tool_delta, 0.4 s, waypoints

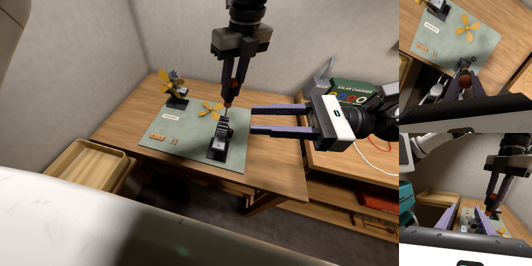R 141 262 240, -94 23 25, 25 0 97, 56. L 94 272 359, 0 100 0, 93 0 37, 28. Base. Head 15 53. Camera 556, 0 80 60, 100 0 0

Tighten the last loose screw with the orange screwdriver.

R500500500 L501500501500500416490 B500500500
